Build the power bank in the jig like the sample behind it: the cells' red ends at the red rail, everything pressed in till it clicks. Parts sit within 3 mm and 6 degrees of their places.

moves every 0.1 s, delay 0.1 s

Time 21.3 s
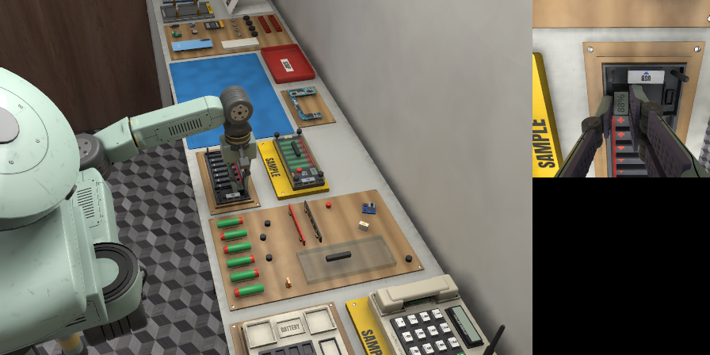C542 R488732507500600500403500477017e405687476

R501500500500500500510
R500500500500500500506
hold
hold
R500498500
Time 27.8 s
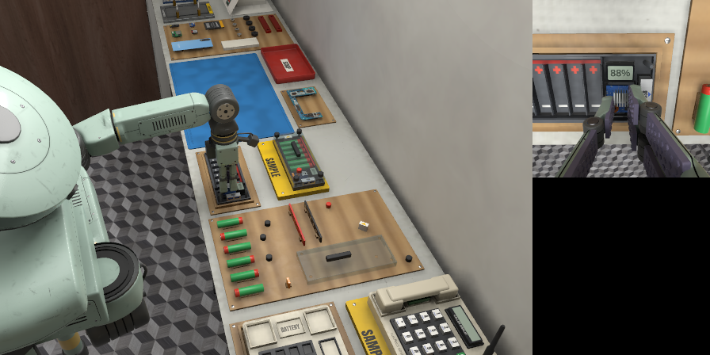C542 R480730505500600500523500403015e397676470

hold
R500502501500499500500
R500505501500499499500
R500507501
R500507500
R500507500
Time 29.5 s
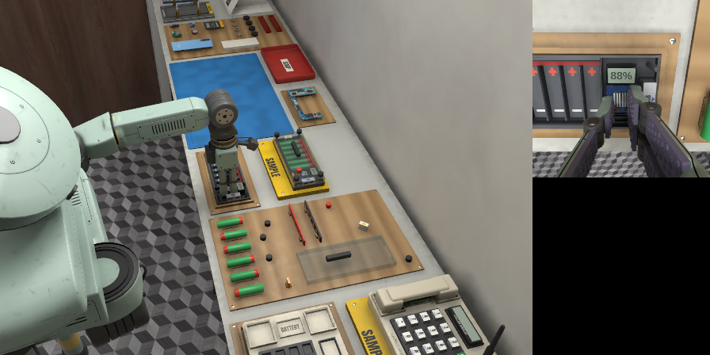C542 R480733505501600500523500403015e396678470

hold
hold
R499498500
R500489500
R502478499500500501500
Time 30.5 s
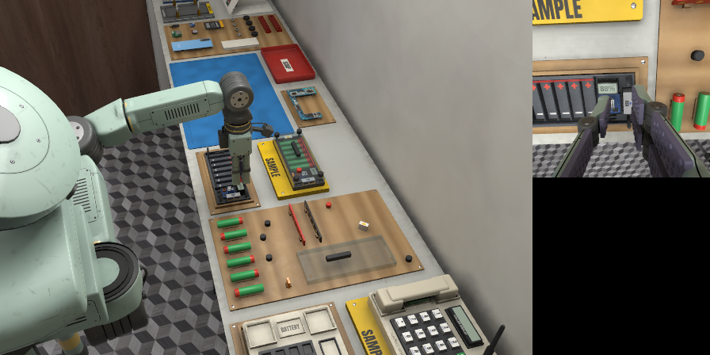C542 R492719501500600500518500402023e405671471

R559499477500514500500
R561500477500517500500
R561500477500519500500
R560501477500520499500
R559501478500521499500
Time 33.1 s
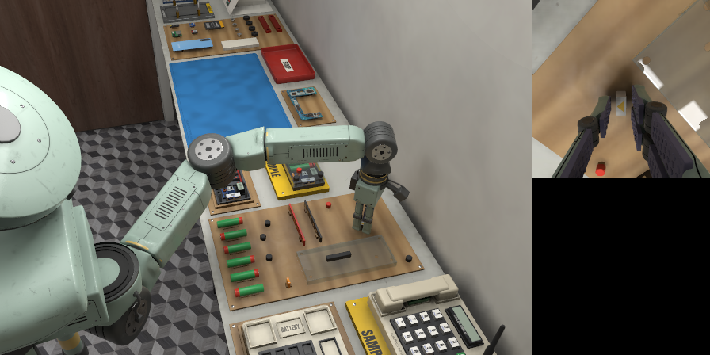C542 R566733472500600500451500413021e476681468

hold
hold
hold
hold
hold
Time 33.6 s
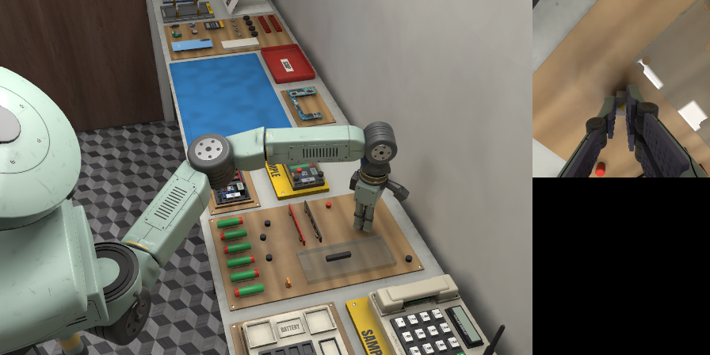C542 R566733472500600500451500413010e476682468

R500498500
R500490500
R499480501
R493470505
R484466512500498500500
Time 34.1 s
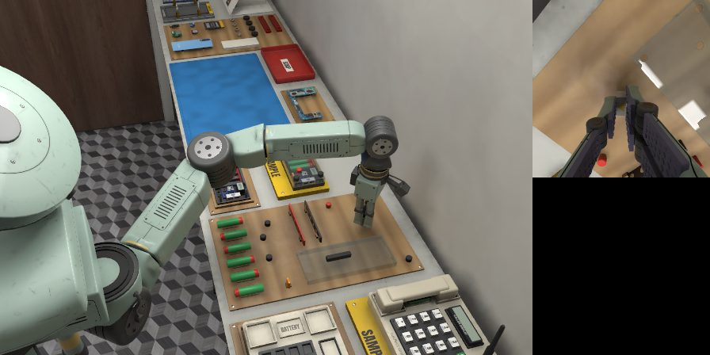C542 R565728473500600500451500413010e476680468

R469471524499496500500
R457482534499494500500
R449492541500493500500
R448498541500491500500
R447500542500488501500
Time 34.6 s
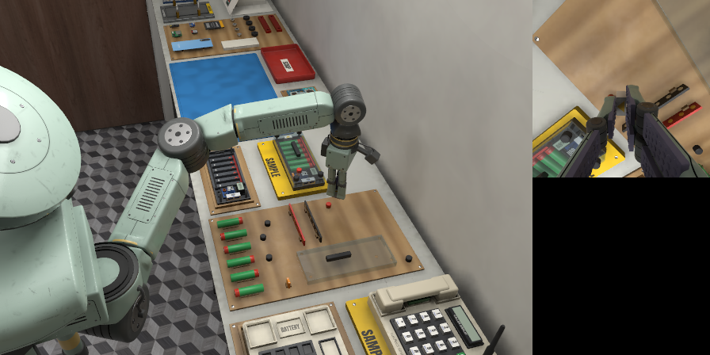C542 R547718487501600501459501409010e461674472

R447500542500486501500
R447500542500484501500
R446500542500483500500
R448500540500482500500
R447500541500482501500
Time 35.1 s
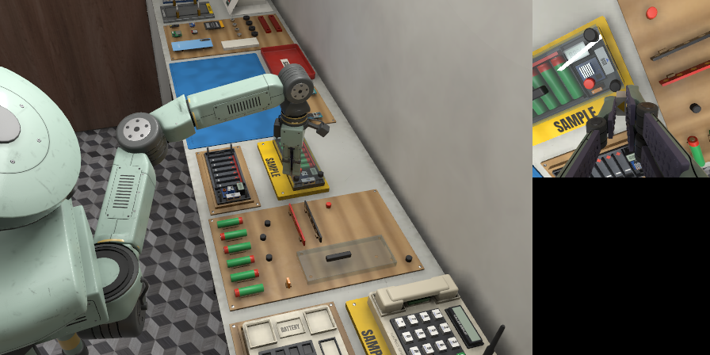C542 R520718509501600500484500401010e438674477

R446500542500482501500
R446500542500484500500
R447500542500486500500
R447501542500488500500
R451504539500491501500
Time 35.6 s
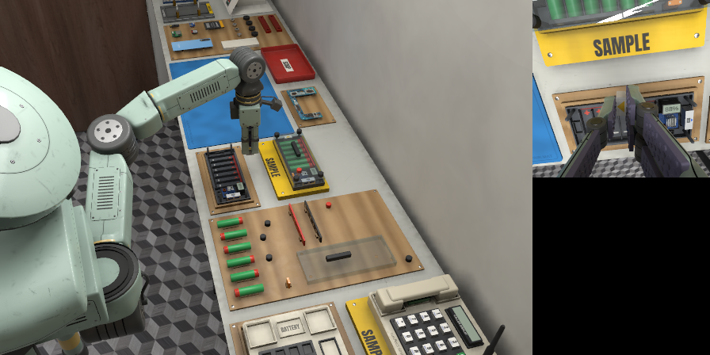C542 R492718530501600499513499401010e423674477

R453508537501493501500
R463516529501495501500
R475524520501496500500
R488525510
R495521504
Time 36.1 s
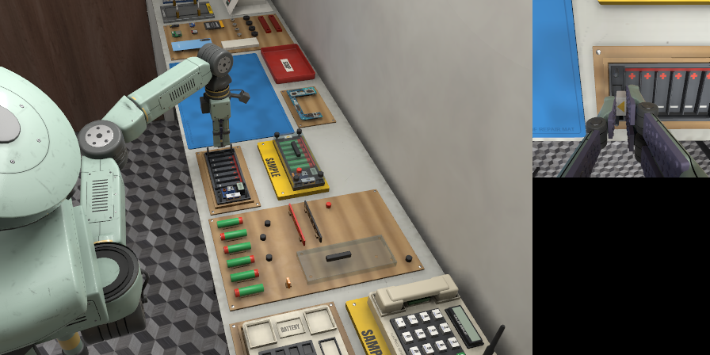C542 R474725545500600500523500403010e416679477

R500512500
hold
hold
hold
R501502500
R501505500499500501500
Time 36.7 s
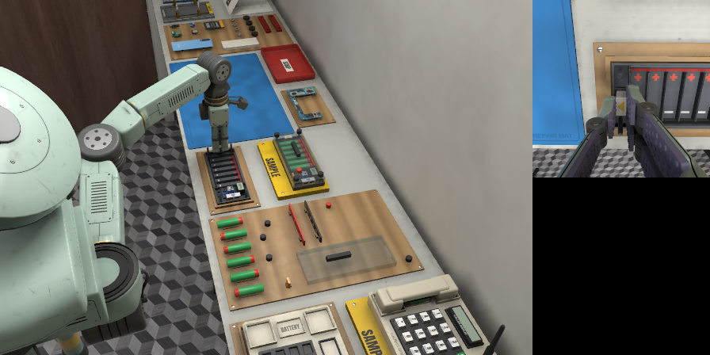C542 R473730545500600500523500403010e414681477

R500507500
R500507500
R500507500
R500509500
R500512500
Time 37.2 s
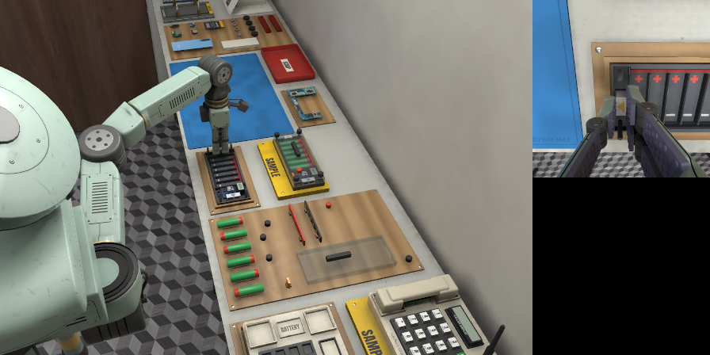C542 R473732545499600500523500403010e415682478

R500513500
R501510500
hold
hold
R501506500
R501503500
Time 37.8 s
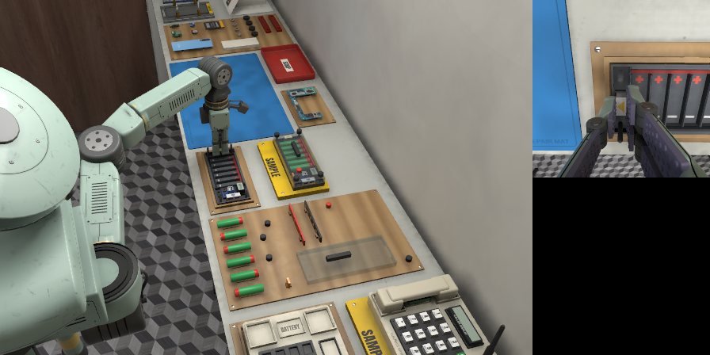C542 R473733545499600500523500403010e415683478

R501501500
R501500500500500500510
R501499500500500500506
hold
hold
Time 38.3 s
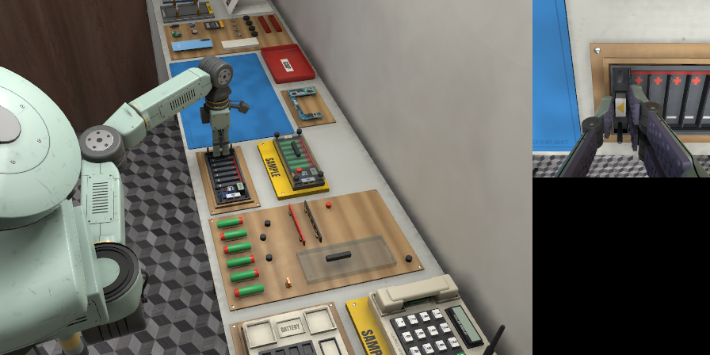C542 R473733545499600500523500403016e415683478

R500498500
R500489500
R500477497500498499500
R502469485501492499500
R504467470501483499540
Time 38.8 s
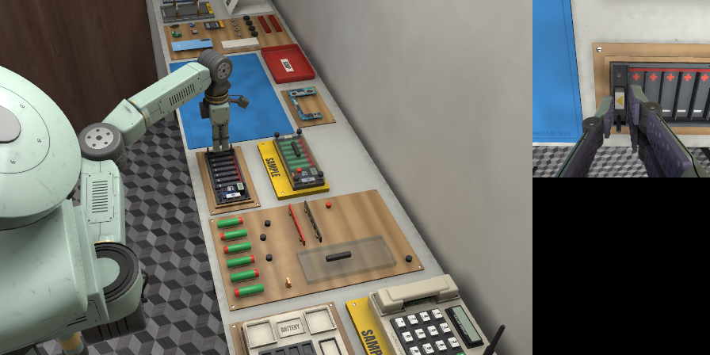C542 R473727544500600500525500403016e415681477

R507477452500473500540
R509487439499464500540
R510497432499460500540e470488485
R510499432499459500540e474492486
R510501432499459500540e478500490
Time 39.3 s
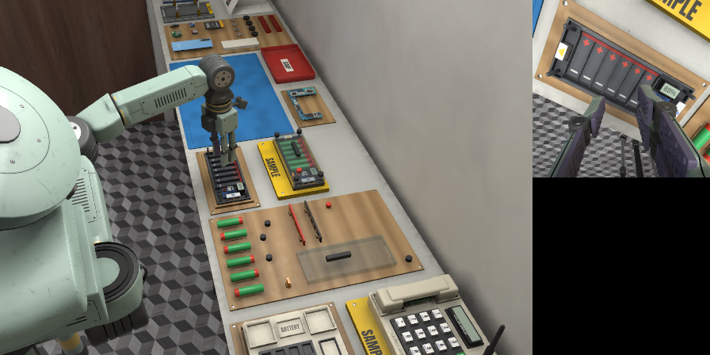C542 R477718517500600501572501430041e403671470

R510501432499459500532e483498491
R510502434498459499500e487502495
R509504436498459499500e491499495
R508512446498462500500e495504499
R506519457499467500500e498508502
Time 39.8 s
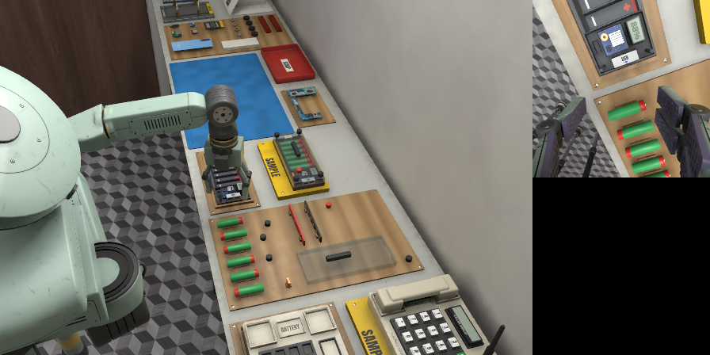C542 R482719484500600501600500495077e394670466

R505522475499477500500e500511505
R502520488499487500500e499508503
R501513496e498503501
Re498501500
hold
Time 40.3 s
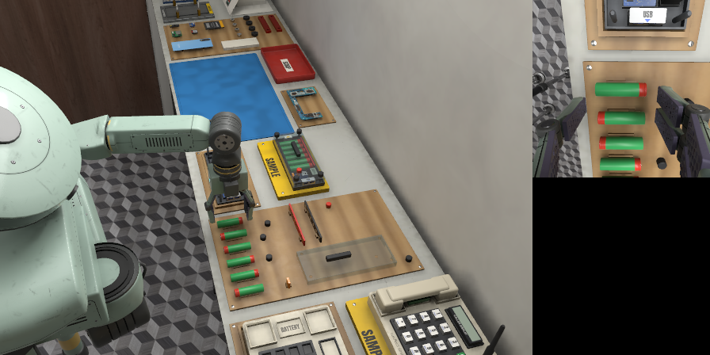C542 R483728475500600500597500524077e394673467

hold
R500505500
R500510500
R500512500
R500511501
R500508500
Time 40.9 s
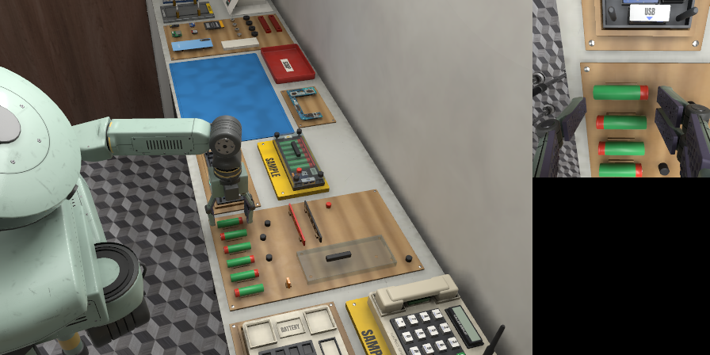C542 R483731475499600500597501523077e394674467

R500506500500500499476
hold
R499501500500500500500
hold
hold
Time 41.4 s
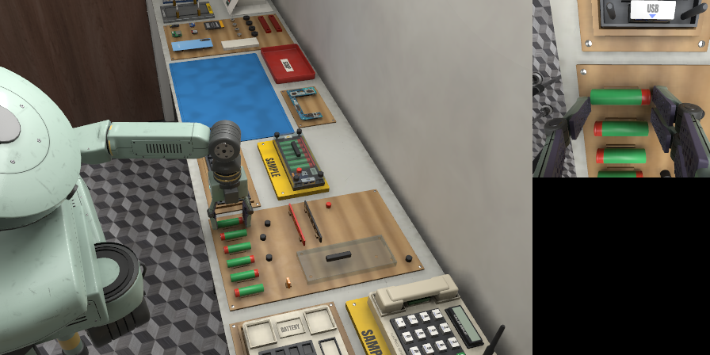C542 R483734475500600500597500523064e393675468

hold
hold
hold
R500498500
R500490500
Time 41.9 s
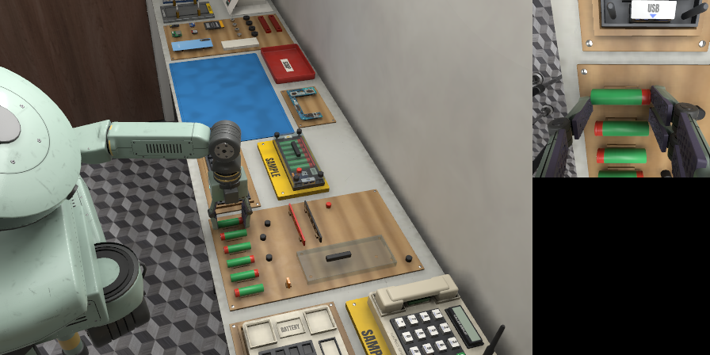C542 R483734475500600500597500523063e393675468

R500480502
R499470509
R498465520
R495472538
R493483554
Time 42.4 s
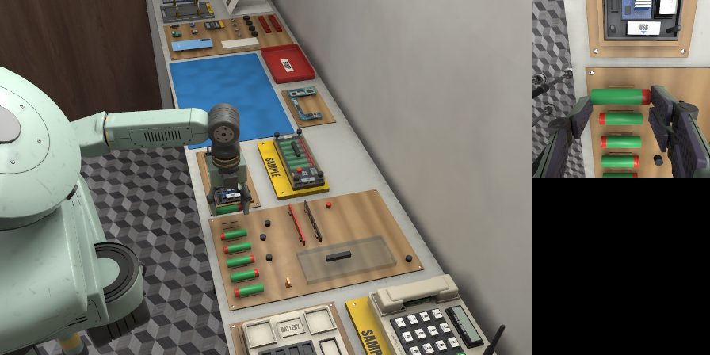C542 R483723479500600500597500523063e394671466

R491493564
R491498566
R490500567
R491502567
R491504567
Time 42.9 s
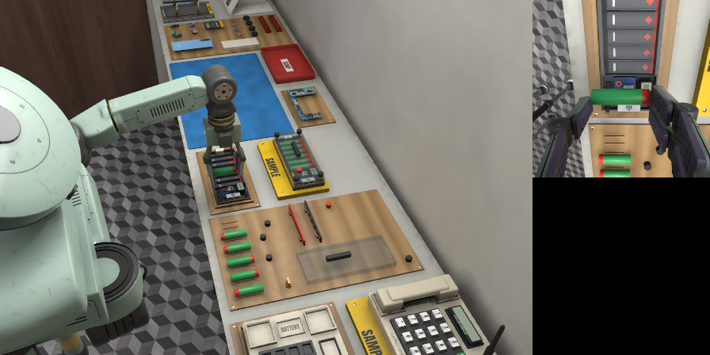C542 R479718509500600499597500523063e399673470

R492508560
R493515549
R495523535
R498525519
R500522508
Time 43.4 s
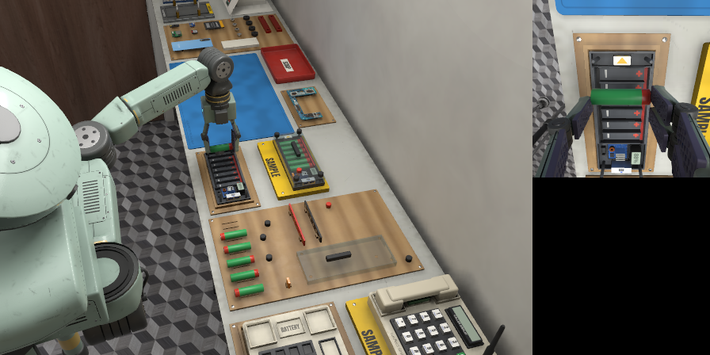C542 R475723536500600499597500523063e410678476

R500513502
hold
hold
hold
R499503500
R498505500
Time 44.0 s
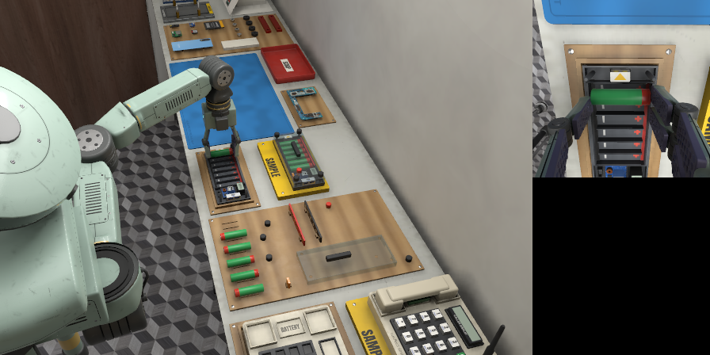C542 R475729538500600500597500523063e410681476

R498506500
R500504500
R500504500
R501505500
R500508500
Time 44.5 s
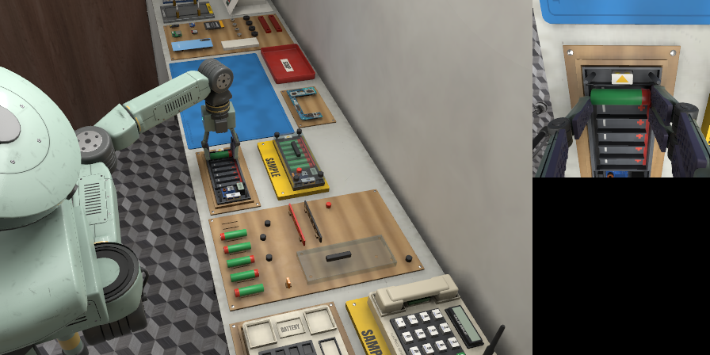C542 R474731538500600500597500523063e410682476

R500510500
R500511500
R500510500
R500510500
hold
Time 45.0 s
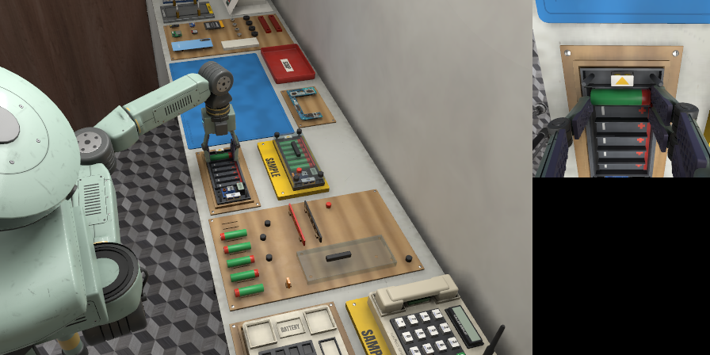C542 R474733538500600501597500523063e409683477

hold
R500506500
R500503500
R500501500
R500500500499500500510
R500500500499500500506
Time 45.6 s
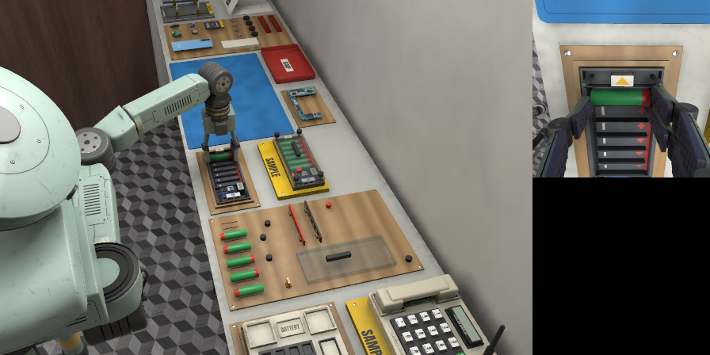C542 R474733538500600501597500523063e409683477

hold
R501499500
R501497500
R500488500
R500477497
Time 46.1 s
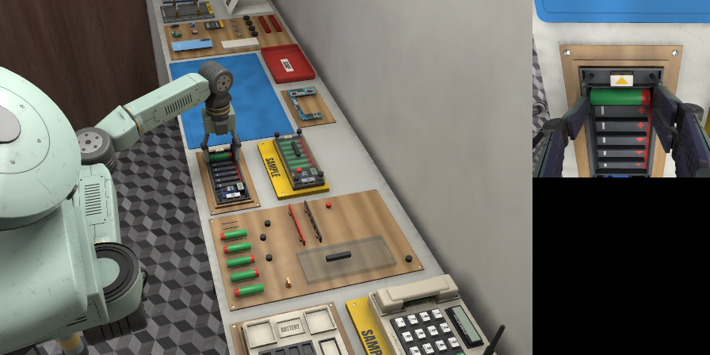C542 R474733538500600500597500523070e409683477

R502468485e496487495
R505467471500500500507
R507476454
R509487441
R510496433
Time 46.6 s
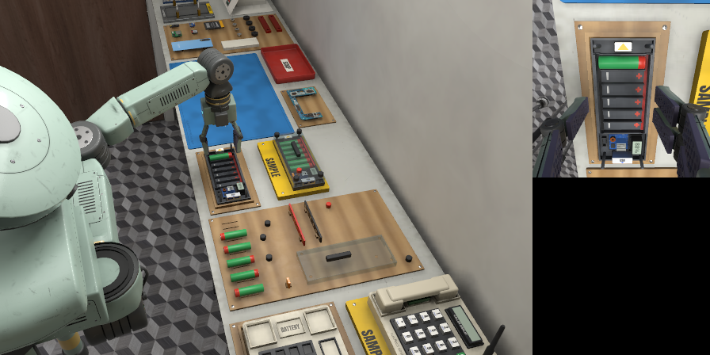C542 R476719528500600500597499523075e406676474

R510499431
R510501431
R510501431
R510502433
R510505436e496494495
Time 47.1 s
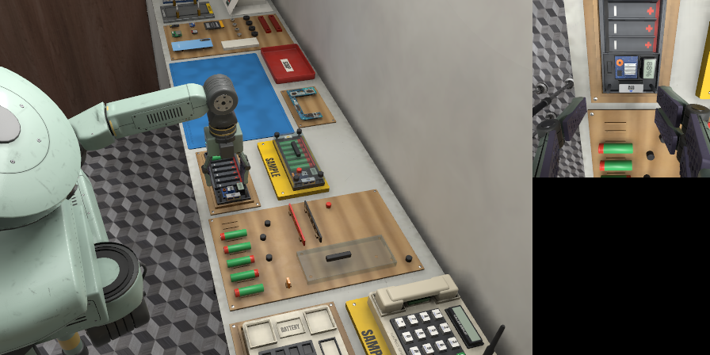C542 R481718494500600501597499523077e395671467

R508512447e499499499
R506519458e500503501
R504522475e501506503
R502521488499500500500e502508504
R501512496
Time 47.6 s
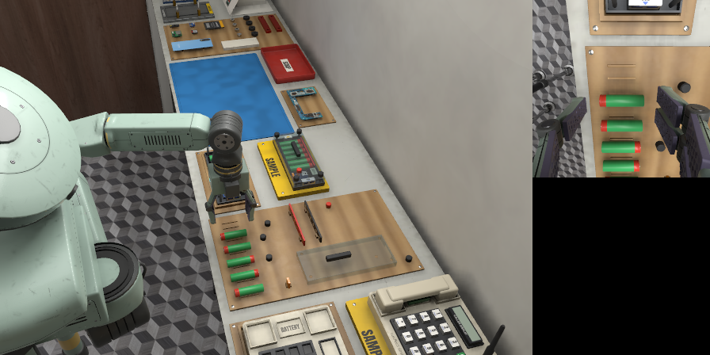C542 R484725469500600501597500523077e394670466

R500505499
hold
hold
hold
R500505500
R501510500
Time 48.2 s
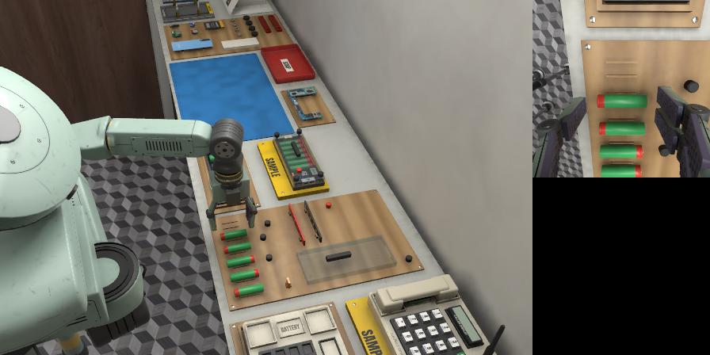C542 R485728468500600500597500523076e394671467

R501513500
R500512500
R500508500
R500505500500500500476
hold
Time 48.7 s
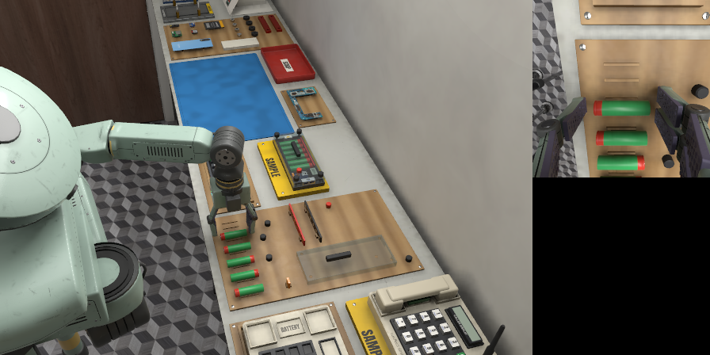C542 R485733468500600500597500523077e394673468

hold
hold
hold
hold
hold
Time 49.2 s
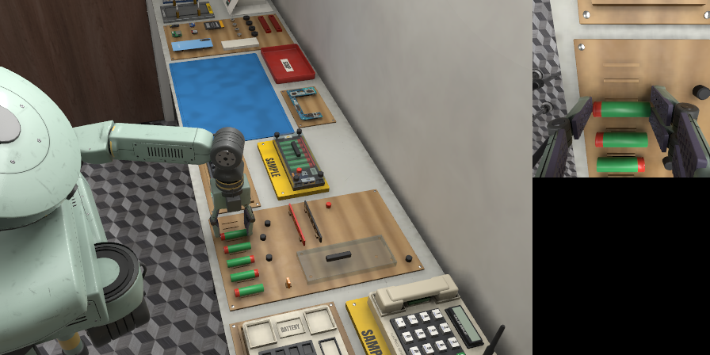C542 R485734468500600500597500523064e394674468

hold
R500498500
R500490500
R500481501500501500500
R500478502500507500500
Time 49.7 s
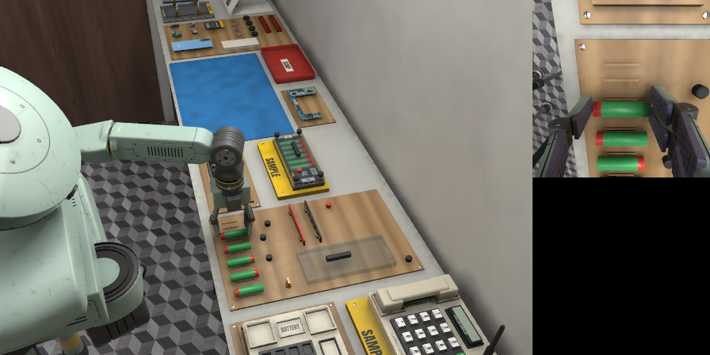C542 R485732468500600500597500523063e394673467

R499479504500515500500
R499480510500526500500
R498481517500535500500
R497485524500539500500
R496489529500540500500
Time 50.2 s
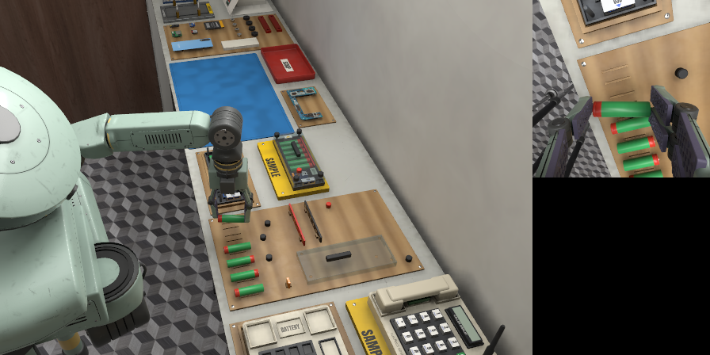C542 R484722472500600500600500490063e395674468

R495494532500539500500e502506503
R495497534501540500500e502501501
R495498535501540500500e502500501
R495500534501540500500e503498501
R495500535501540500500e504502503
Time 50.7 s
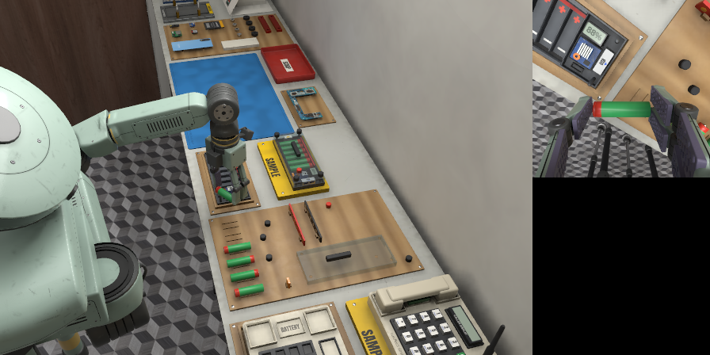C542 R482718489500600499569499428063e396678470

R495500535501540500500e505505504
R496500535501540500500e506499502
R495500534501540500500e507498502
R495499535501540500500
R495501534500539500500e510502505
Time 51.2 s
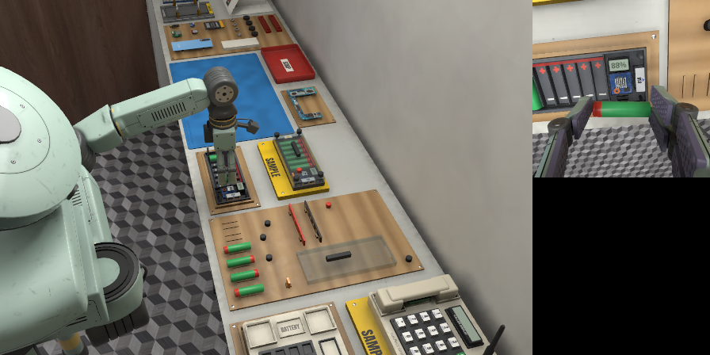C542 R479718507500600500506500400063e399678471

R495501535500540500500e511495503
R495501534501540500500
R496503531501540500500
R496507529501541500500
R497510524501540500500
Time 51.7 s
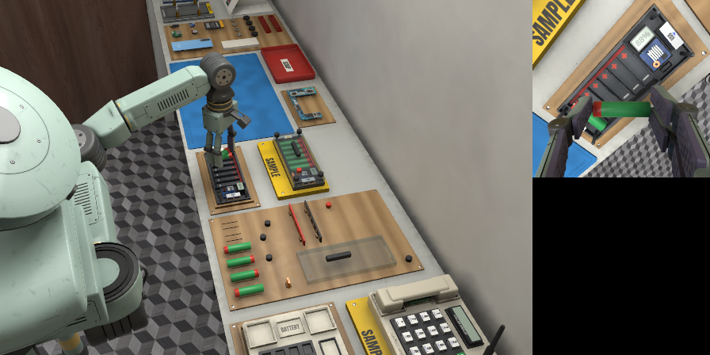C542 R477719524500600499441499420063e405679474

R497512519501539500500
R499514513500535500500
R499515508500529500500
R500516504500518500500
R500515502
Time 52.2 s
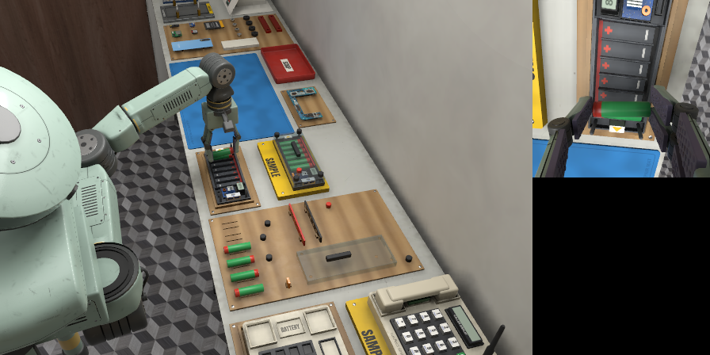C542 R476725533500600499405500470063e408685477

R500509500
hold
hold
hold
R500503500
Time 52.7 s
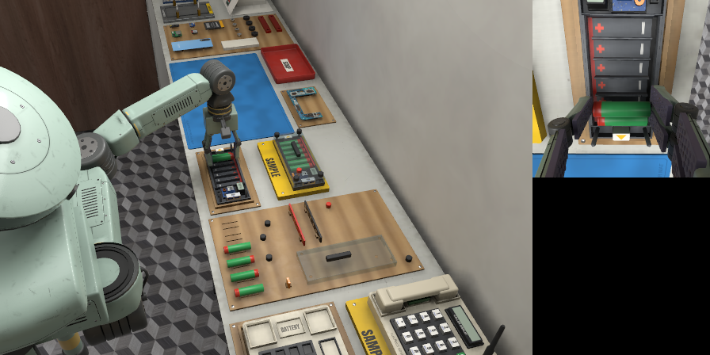C542 R476729533500600500403500476063e408687477

R499505500
R499506500
R500503500
R500504500
R500505500
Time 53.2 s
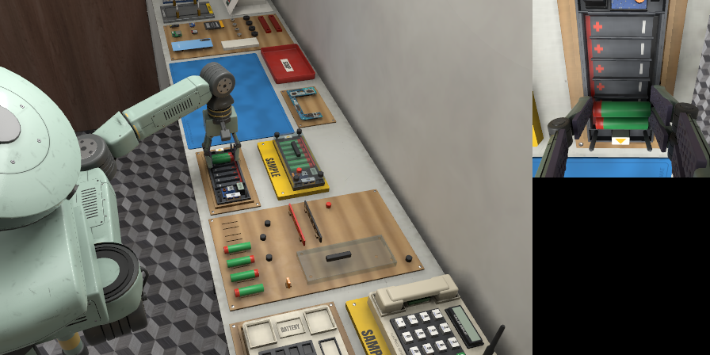C542 R476731533500600500403500476063e407688477

R500508500
R500510500
R500512500
R500512500
R500510500
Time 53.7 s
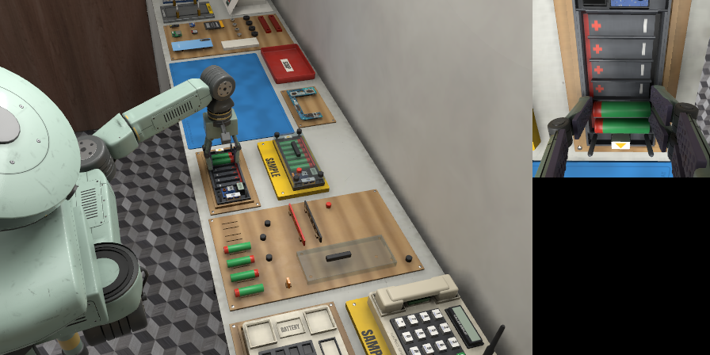C542 R476733533500600501403500476063e407689477

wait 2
R500506500
R500503500
R500501500
R500500500499500500510
R500500500500500500506
hold
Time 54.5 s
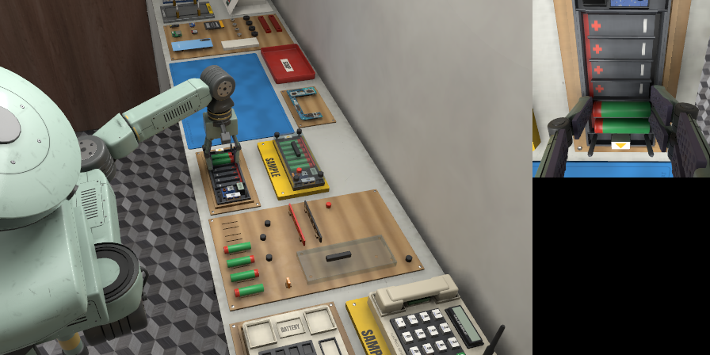C542 R476733533500600500403500476065e407689477

hold
R500498500
R500489499
R500478497
R502469489e499475494
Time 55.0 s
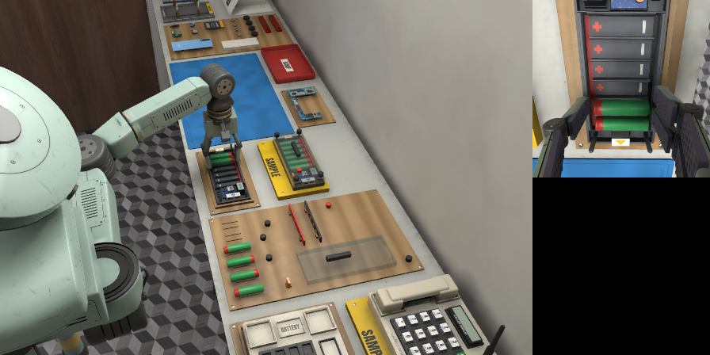C542 R476730533500600500403500476070e407688477

R504468477500500500507e495470491
R506475460e487476489
R508486448e483488490
R510494441e481492490
R510498437
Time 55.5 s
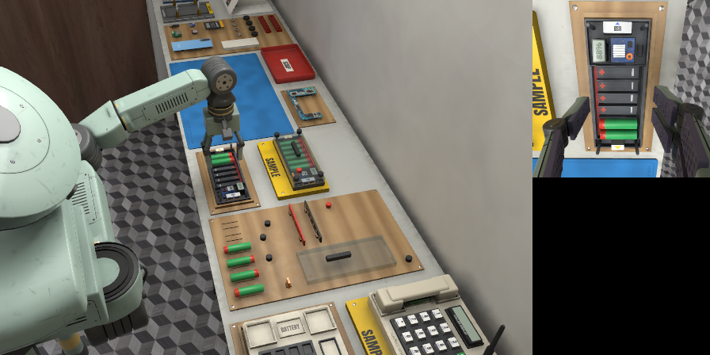C542 R478718515500600501403500476069e402677473

R510500435
R510500437
R510501437
R510501436
R509503439e500491496
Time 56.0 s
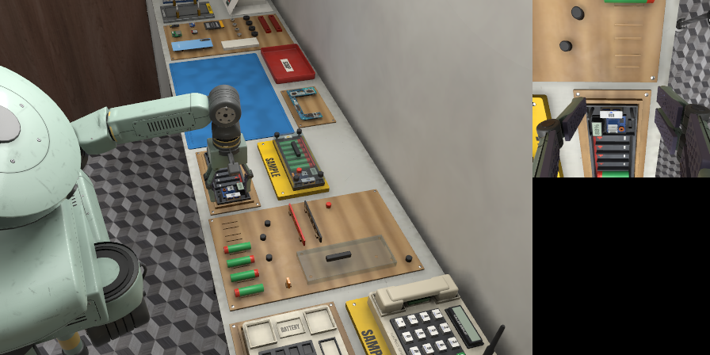C542 R483718483500600502403500476077e396674469

R509506444e503492498
R508512453e504495500
R506518465498501499500
R504521480
R502519491
